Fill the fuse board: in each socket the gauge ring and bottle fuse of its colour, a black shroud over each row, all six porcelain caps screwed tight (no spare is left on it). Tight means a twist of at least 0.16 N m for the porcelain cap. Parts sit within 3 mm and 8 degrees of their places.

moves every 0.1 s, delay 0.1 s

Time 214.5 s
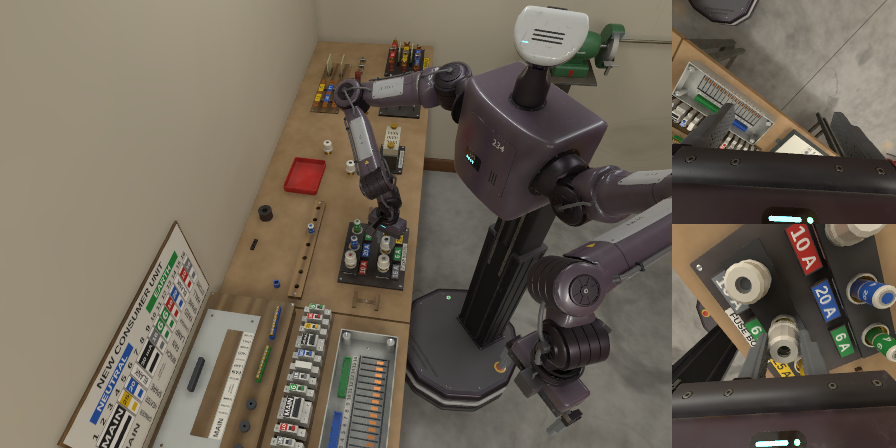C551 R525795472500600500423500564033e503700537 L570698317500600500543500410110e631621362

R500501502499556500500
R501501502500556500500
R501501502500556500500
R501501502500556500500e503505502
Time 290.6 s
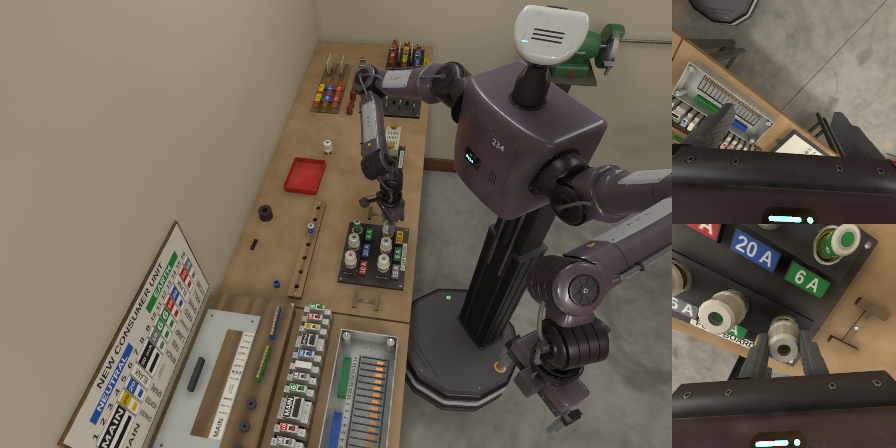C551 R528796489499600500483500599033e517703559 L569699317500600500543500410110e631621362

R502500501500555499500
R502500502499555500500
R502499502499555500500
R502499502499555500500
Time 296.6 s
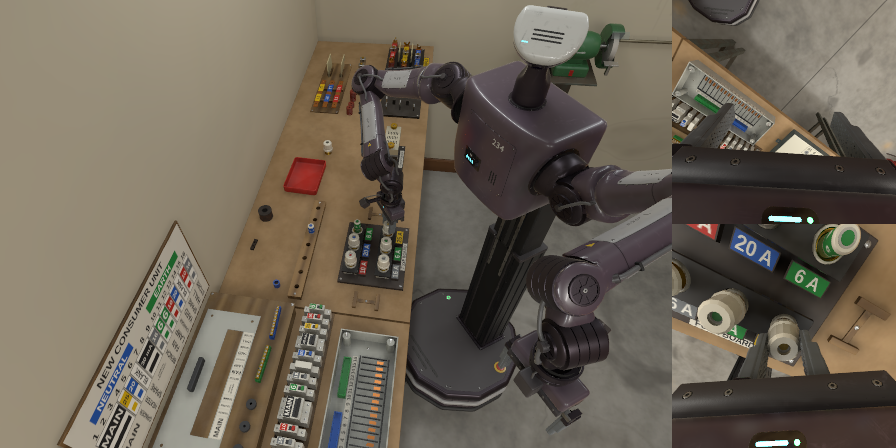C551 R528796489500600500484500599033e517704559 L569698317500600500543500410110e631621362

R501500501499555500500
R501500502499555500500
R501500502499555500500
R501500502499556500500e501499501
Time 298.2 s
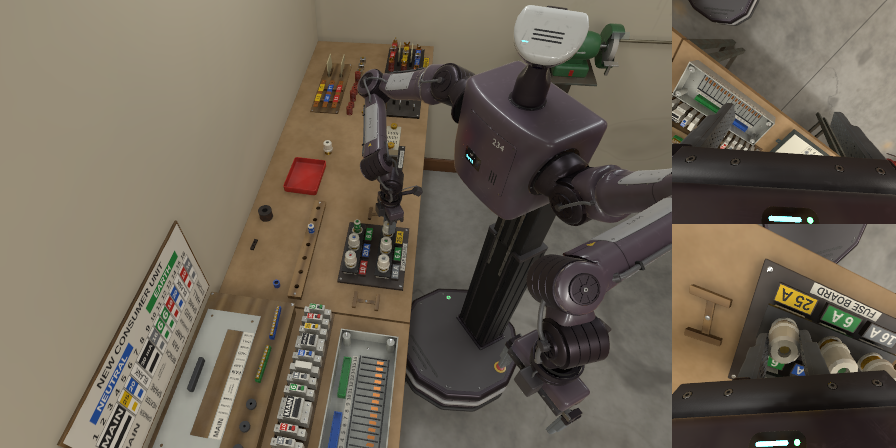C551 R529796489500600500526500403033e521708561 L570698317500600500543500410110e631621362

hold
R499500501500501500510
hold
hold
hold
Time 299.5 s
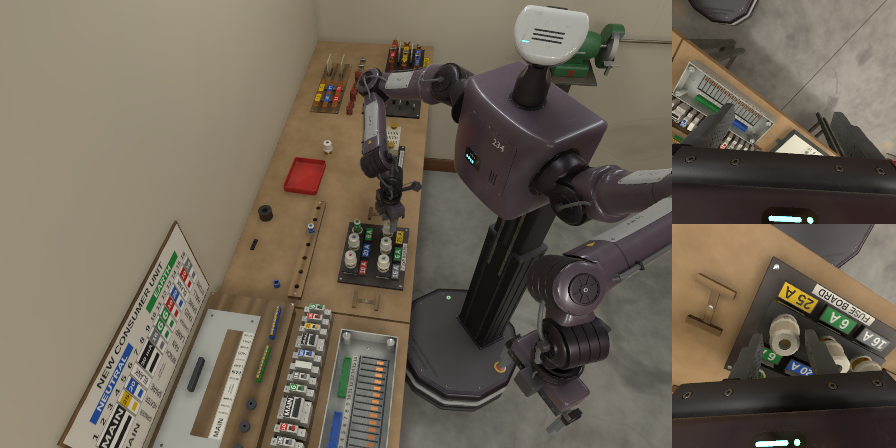C551 R528790490500600500550500413047e520704561 L569698317500600500543500410110e631621362

R486488535500477500500
R483495546500478500500
R481499550500475500500
R480501551500473500500
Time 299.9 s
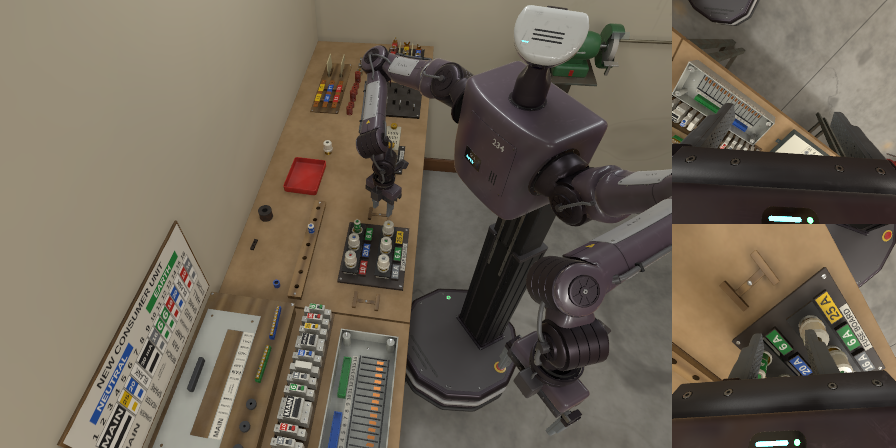C551 R523786502500600500575500434047e526692572 L569699317500600500543500410110e631621362

R479502551499472500500
R479503550500470500500
R479503550500469500500
R480503550500469500500
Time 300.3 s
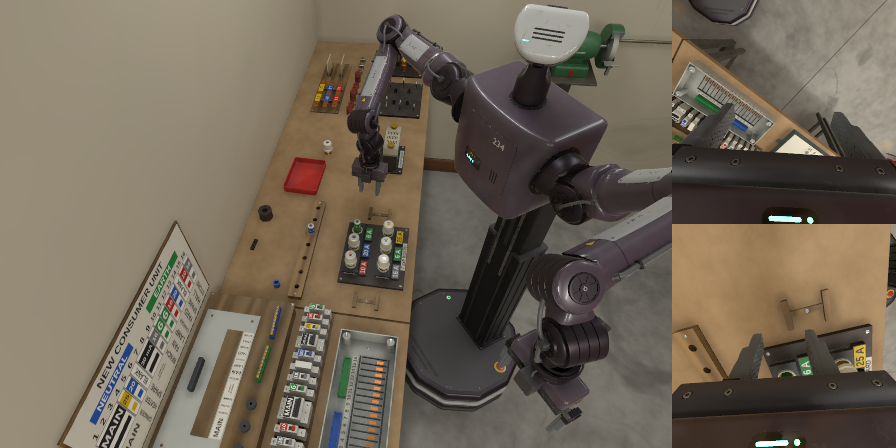C551 R512787527500600500597500477047e539672581 L569698318500600500543500410110e631621362

R481503550500468501500
R481503550500468501500
R480503550500468500500
R480503550500468500500
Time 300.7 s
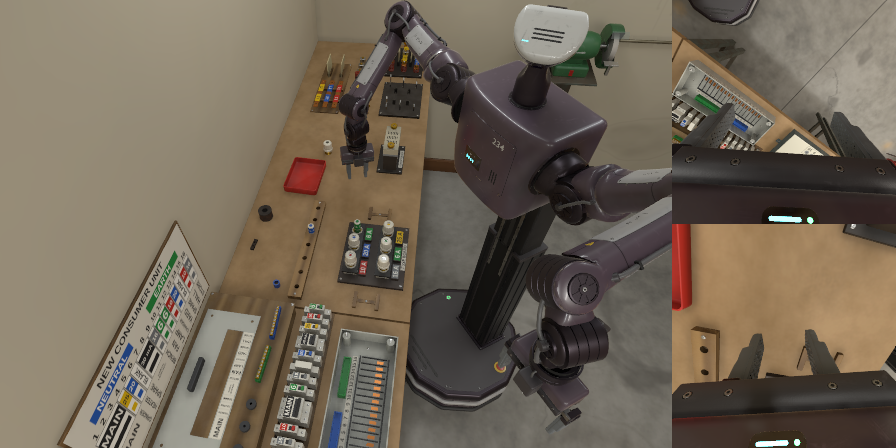C551 R503788546500600500598500518047e543666582 L569698317500600500543500410110e631621362

R480502550500469501500e501500500
R480502550500469501500e499503500
R480503549501469501500e494507499
R481503549501470500500e492512499
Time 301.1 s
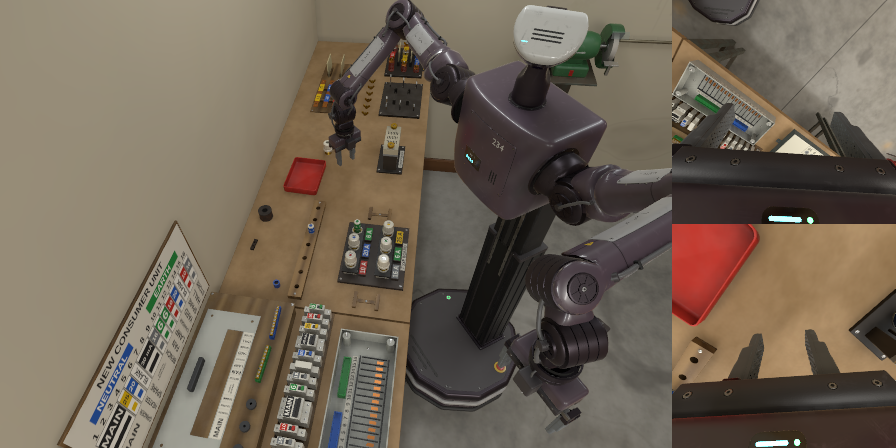C551 R492790571500600499576500566047e543666582 L569698318500600500543500410110e631621362

R481503550500471500500
R480505549500473501500
R481506548501474501500
R483508542501478500500
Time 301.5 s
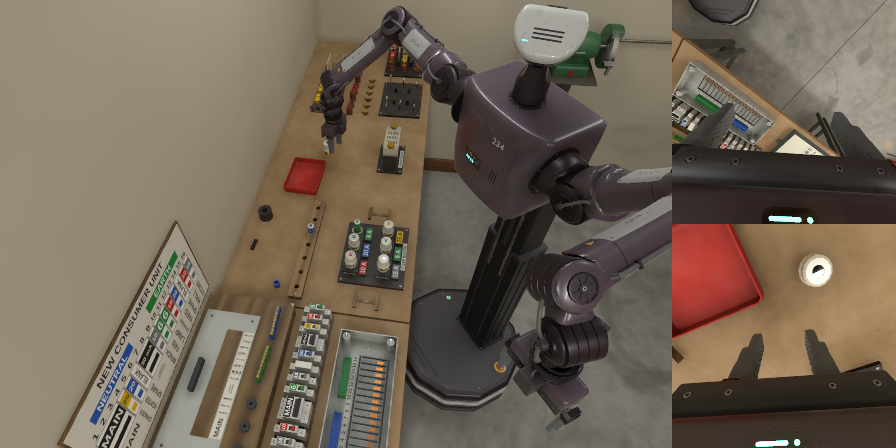C551 R484792590500600499546501589047e539672581 L569698318500600500543500409110e631621362

R487509535501483500500
R492508521500489501500
R497506509500494501500
R501502502501497500500
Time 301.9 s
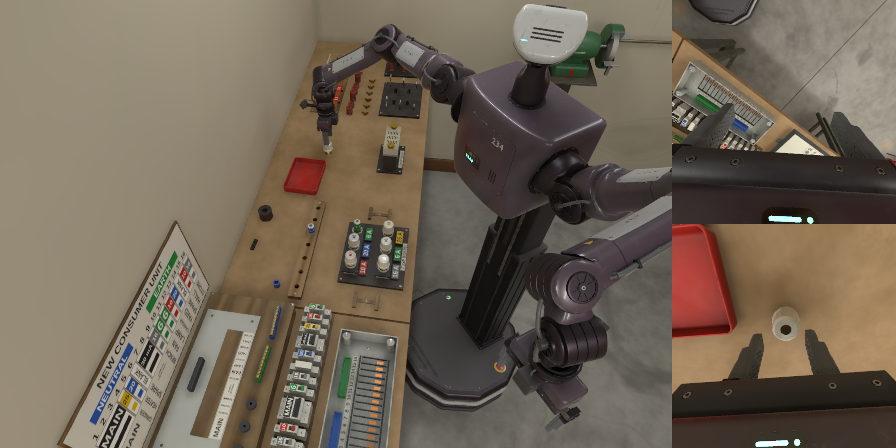C551 R477796604500600499521501598047e533683578 L569698318500600500543500410110e631621362

R502499500
hold
hold
hold
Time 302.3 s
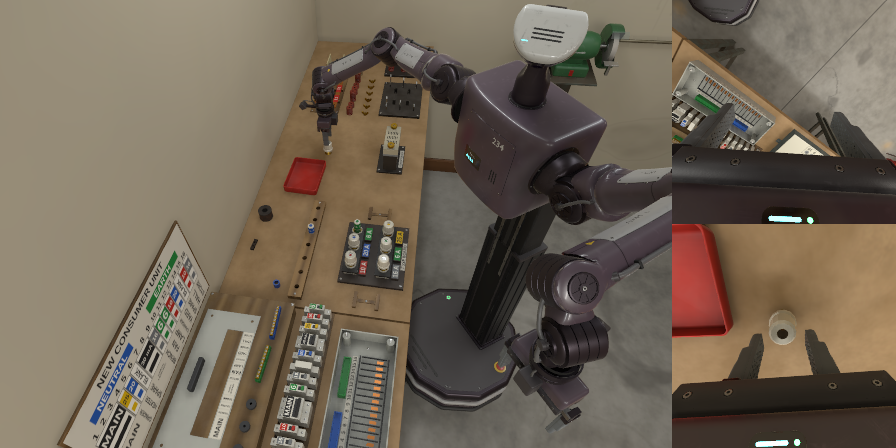C551 R477797605500600500518500598047e533684578 L569698318500600500543500410110e631621362

hold
hold
hold
R502498499
hold
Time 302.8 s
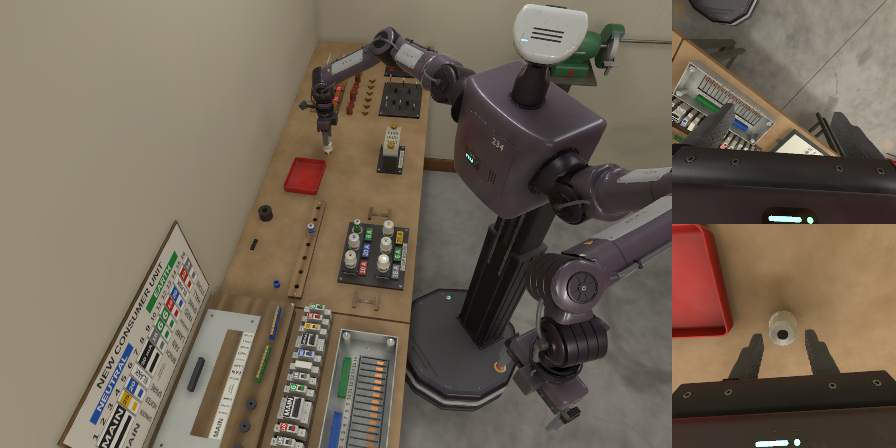C551 R477797605500600500519500598047e533684578 L569698318500600500543500410110e631621362

hold
R501499499
R501501499
R500505499
R501511499
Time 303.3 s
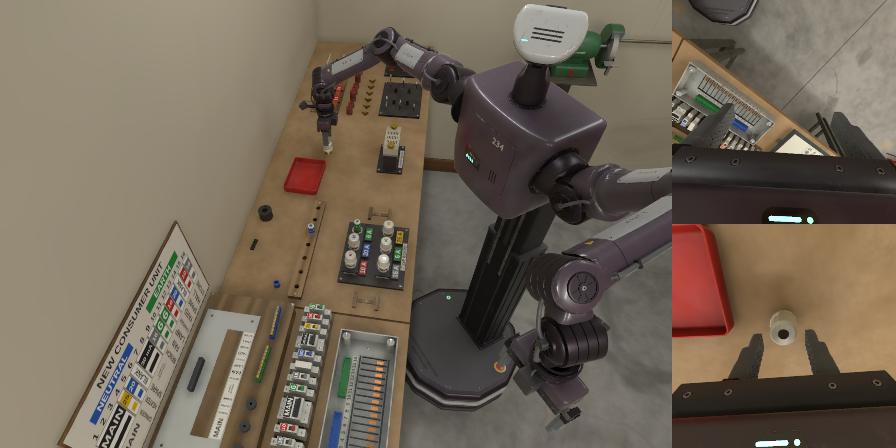C551 R476797605500600500519500598047e533684578 L569698318500600500543500410110e631621362

R501518499
R501518499500500500478
R501512499
R501505500500500501460
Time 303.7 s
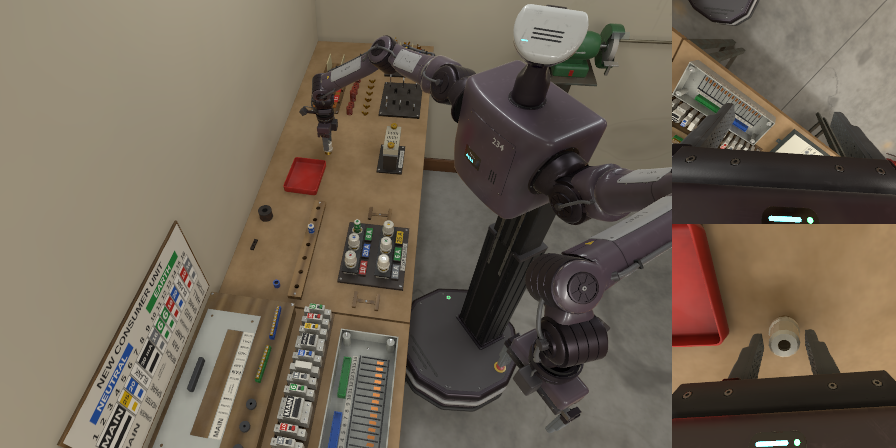C551 R476804605501600500519500598047e530690575 L569698318500600500543500410110e631621362

R502501499500500501460
R502499499500500500460
R502499499500500500467
hold
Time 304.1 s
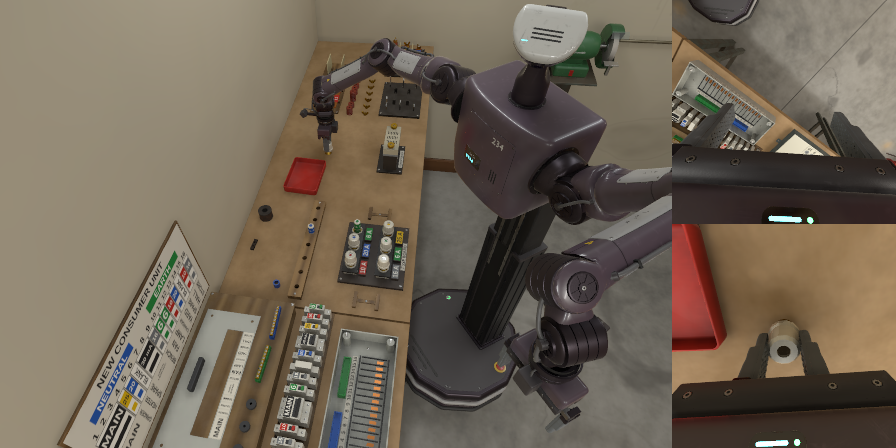C551 R476806605500600500519500598033e530691575 L569698318500600500543500410110e631621362

hold
R501496500
R501491500500499500500
R503483494500494500500
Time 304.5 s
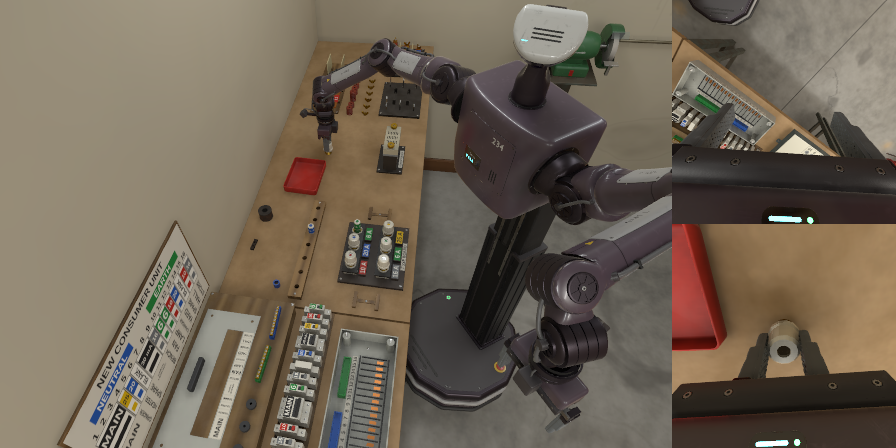C551 R476805605500600500518500598033e531690575 L569698318500600500543500410110e631621362

R505472483500485500500
R508468471500476500500
R511472458500470500500
R513479449500467500500
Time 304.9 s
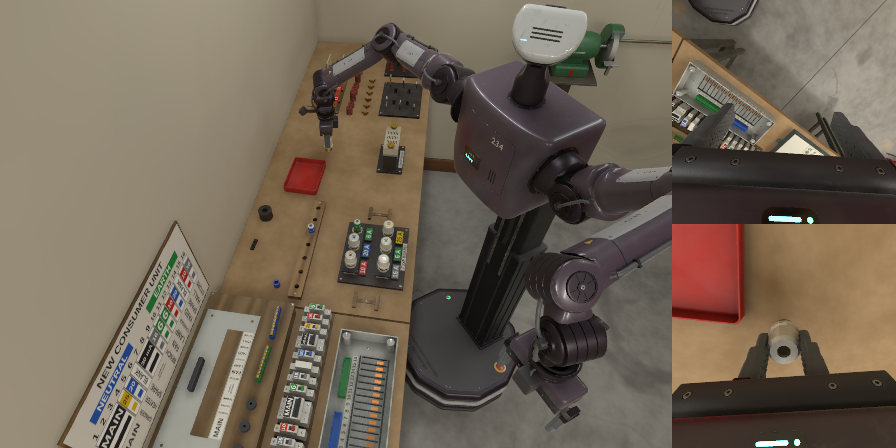C551 R478795598500600500497500600033e535679579 L569698318500600500543500410110e631621362

R512485446500465500500
R512489445499463500500
R513491445499462500500
R513492445500461500500
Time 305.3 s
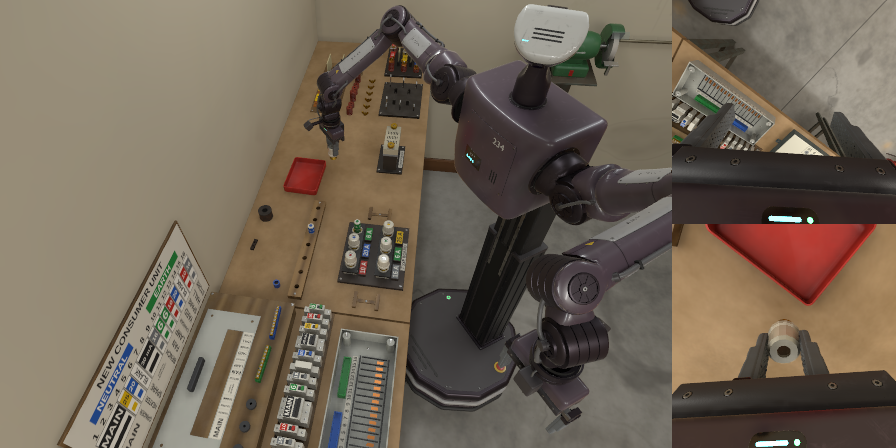C551 R483788575500600500446500584033e540669581 L569698318500600500543500410110e631621362

R513492445500461500500
R513492445499461500500
R513492445500460499500
R513493446500460500500
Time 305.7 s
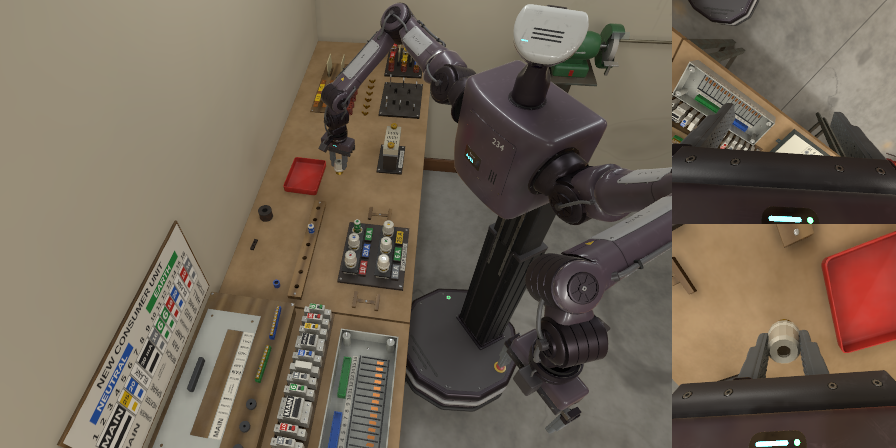C551 R489785551499600500408500539033e539668581 L569698318500600500543500410110e631621362

R512493446500461500500
R512492445500462500500
R512492446500462500500
R513494446500464500500
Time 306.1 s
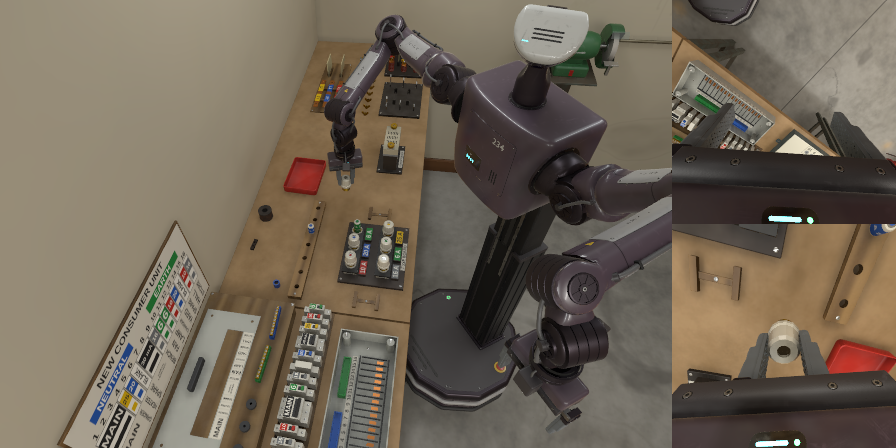C551 R495782527500600500402500480033e535677579 L569698318500600500543500410110e631621362

R513495446500466500500e475541479
R512497449500469500500e472534474
R510500454500474500500e471525471
R508503466500481500500e477517475
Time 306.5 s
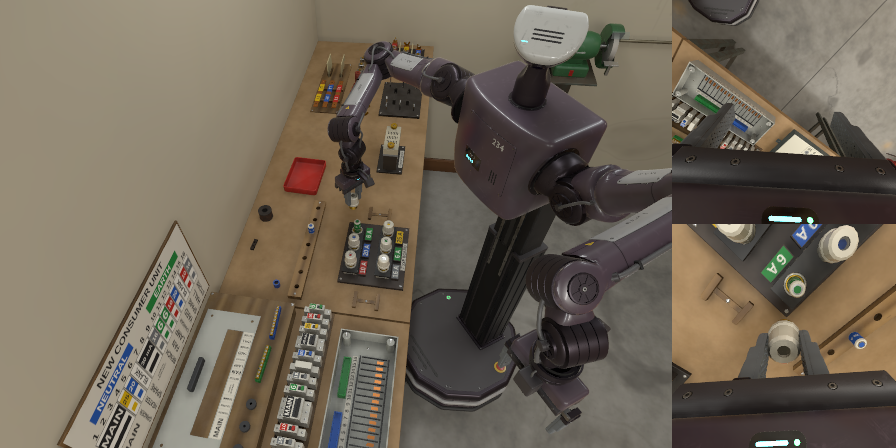C551 R500780503500600500426500433033e525693570 L569698317500600500543500410110e631621362

R505505482500489500500e487509485
R503505494e494503493
R502502500499499500500
hold
